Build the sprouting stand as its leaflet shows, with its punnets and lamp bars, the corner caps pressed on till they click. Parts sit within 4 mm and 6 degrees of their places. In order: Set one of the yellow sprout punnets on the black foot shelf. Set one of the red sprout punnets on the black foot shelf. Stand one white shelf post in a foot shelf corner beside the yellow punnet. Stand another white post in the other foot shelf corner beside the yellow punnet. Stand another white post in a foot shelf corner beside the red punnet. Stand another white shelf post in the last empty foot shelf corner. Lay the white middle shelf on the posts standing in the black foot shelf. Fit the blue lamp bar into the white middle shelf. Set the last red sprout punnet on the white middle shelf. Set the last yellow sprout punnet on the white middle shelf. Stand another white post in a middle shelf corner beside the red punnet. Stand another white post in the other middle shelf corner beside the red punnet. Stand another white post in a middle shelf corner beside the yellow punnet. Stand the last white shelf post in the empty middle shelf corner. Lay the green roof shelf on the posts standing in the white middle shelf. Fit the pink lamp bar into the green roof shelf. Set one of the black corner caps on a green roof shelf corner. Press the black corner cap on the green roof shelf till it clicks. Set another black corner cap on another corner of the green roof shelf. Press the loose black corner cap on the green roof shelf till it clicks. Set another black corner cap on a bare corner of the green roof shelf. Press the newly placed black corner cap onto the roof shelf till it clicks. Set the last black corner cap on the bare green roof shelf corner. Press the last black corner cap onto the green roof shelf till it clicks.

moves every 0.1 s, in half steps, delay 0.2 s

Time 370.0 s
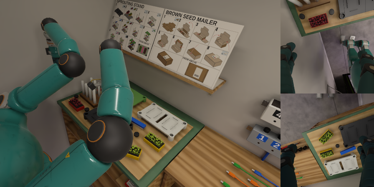C534 R479606379501600500453500588126t500425646i512574647m488574647e489567308 L397612455500600500548500413126t500575645i512426647m488426647e440571395

hold
L501490499
L504472496
L513468487
L524480476
L532490456
L534494433e515516430
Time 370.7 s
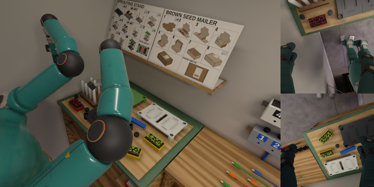C534 R479606379501600500453500588126t500425646i512574647m488574647e489567308 L400607452500600500548500412126t500575645i512426647m488426647e441571392

L519492418
L494492411
L481494425
L477496447
L481498471
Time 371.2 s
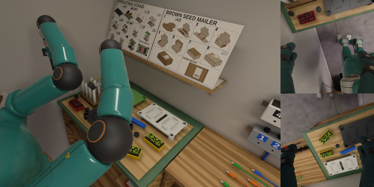C534 R479606379501600500453500588126t500425646i512574647m488574647e489567308 L403605432500600501548501413126t500575645i512426647m488426647e442574373

hold
hold
hold
hold
B501499501
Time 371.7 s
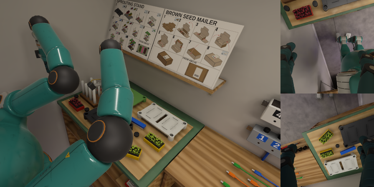C534 R479606379501600500453500588126t500425646i512574647m488574647e489567308 L401604428500600500548500413126t500575645i512426647m488426647e442573371

B504496508
B511490521
B519483535
B526478547
B531474556
B535470564
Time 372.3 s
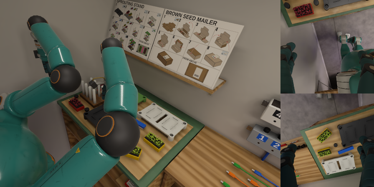C534 R482606384501600500446500584126t500425646i512574647m488574647e499567316 L400604427500600500555500416126t500575645i512426647m488426647e446573374

B537468568
B538468569
B536470566
B533472561
B529476554
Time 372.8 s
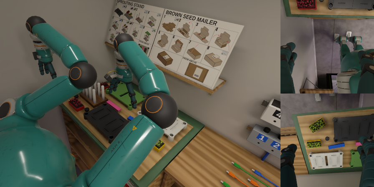C534 R490606402500600500427500569126t500425646i512574647m488574647e523567341 L400604424500600500573500432126t500575645i512426647m488426647e457573384

B523481542
B516486529
B508492516
hold
hold
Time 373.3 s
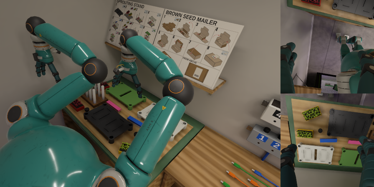C534 R492607416500600500417500556126t500425646i512574647m488574647e533567358 L400604423500600500584500445126t500575645i512426647m488426647e462573391

hold
hold
hold
hold
hold
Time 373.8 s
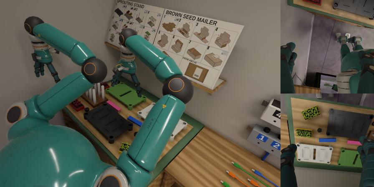C534 R491606416500600500417500556126t500425646i512574647m488574647e533567357 L399604422500600500584500445126t500575645i512426647m488426647e462573391

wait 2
L500500506503498500500
L499498510507496498500
L499498516510496498500
L499496521511494497500e499504516
L496494527514492497500e499508521
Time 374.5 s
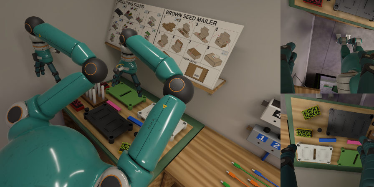C534 R491606416500600500417500556126t500425646i512574647m488574647e533567357 L399604424500600503585501447126t500575645i512426647m488426647e462573391

L496492533518490498500e497508520
L495490537521488498500e497508520
L494486541524488498500e497508523
L491482544528488497500e496510527
L488476550531486497500e493510530
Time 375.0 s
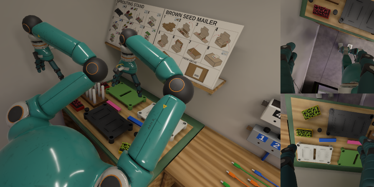C534 R491606416500600500417500556126t500425646i512574647m488574647e533567357 L398602433501598519589508455126t500575645i512426647m488426647e462576397

L485470553533484498500e493512530
L484464554535484498500e493514533
L484456554540484499500e493518535
L482448555541486501500e492518537
L484440554542486502500e491522538
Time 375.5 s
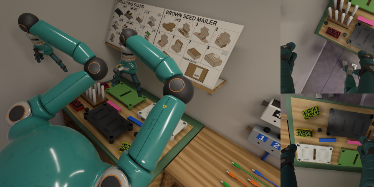C534 R491606416500600500417500556126t500425646i512574647m488574647e533567357 L394594447498588548594517472126t500575645i512426647m488426647e460579406

L484430551547488504500e491526541
L487422548550490506500e488526541
L491414544551492508500e486528543
L498408537552494509500e485532544
L509402531553498512500e481534546
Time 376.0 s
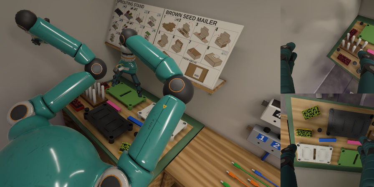C534 R491606416500600500417500556126t500425646i512574647m488574647e533567357 L389574462487560579595529493126t500575645i512426647m488426647e456585417

L519396524551500516500e479534544
L533394515550504518500e479534541
L548392505550510521500e475530540
L565392496550514523500e471530541
L580392483550516526500e467526540
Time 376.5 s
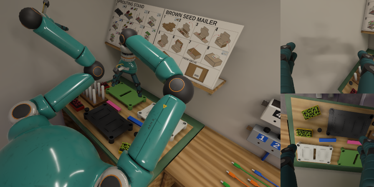C534 R491606416500600500417500556126t500425646i512574647m488574647e533568357 L394546469482517597590542510126t500575645i512426647m488426647e450594428

L597396469549520530500e464520537
L611400455546522533500e452506537
L618406439542522535500e445488533
L615422433534518533500e442472525
L604440436526514531500e439462519
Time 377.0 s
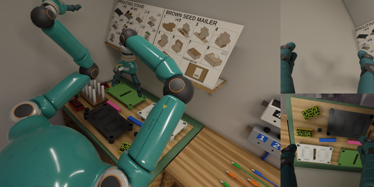C534 R491606416500600500417500556126t500425646i512574647m488574647e533567357 L420516461500472596578560518126t500575645i512426647m488426647e439596438

L594456446520510531500e438454512
L581472462513506530500e435454509
L575490481506502528500e435458507
L566506498499498527500e438458501
L558518512493496527500e441462498
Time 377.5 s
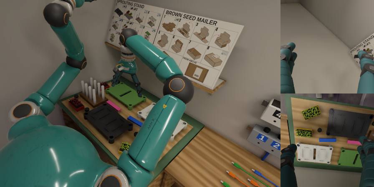C534 R491606416500600500417500556126t500425646i512574647m488574647e533567357 L447504448518458589560577523126t500575645i512426647m488426647e423585441

L550528521492492528500e443464495
L541536526492488528500e452468492
L536538526490486527500e460470489
L533542526491484530500e470468485
L527540524493482530500e476470485
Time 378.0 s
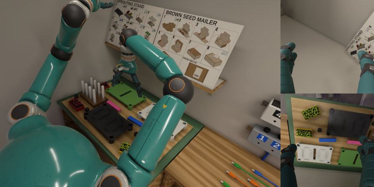C534 R491606416500600500417500556126t500425646i512574647m488574647e533568357 L461511454520470593536591521126t500575645i512426647m488426647e409576440

L522540521493482530500e483472483
L516540524493482530500e486474483
L510538524493480527500e486476483
L500536525495480526500e487476482
L493534527493480524500e487480485
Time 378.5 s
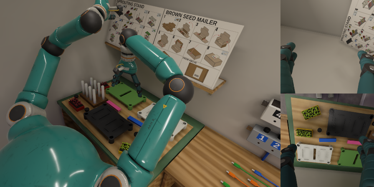C534 R491606416500600500417500556126t500425646i512574647m488574647e533567357 L467523461510481598507598518126t500575645i512426647m488426647e405569435

L488532530492478523500e487480485
L483530529492478520500e487480485
L479528527495480517500e486484486
L476526527493480516500e487486487
L474524527492480514500e487486487
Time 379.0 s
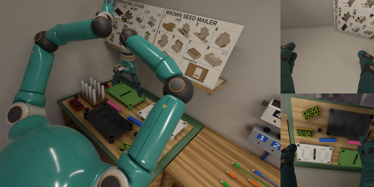C534 R491606416500600500417500556126t500425646i512574647m488574647e533567357 L464532468494488599484598511126t500575645i512426647m488426647e401563431

L471518524493482513500e489488489
L472518523495484511500e487490490
L472516520494484509500e489490492
L473514519493486507500e491492492
L473512516494488506500e491492492
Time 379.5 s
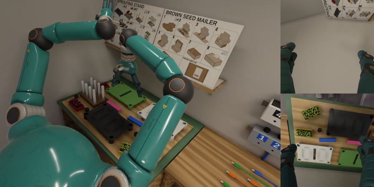C534 R491606416500600500417500556126t500425646i512574647m488574647e533567357 L456538475478492597471596501126t500575645i512426647m488426647e398560428

L478512514496488507500e493494493
L479508510497490506500e494494494
L485506507497492503500e496496496
L489504506499494501500e497498497
L493504504499496501500e499498499
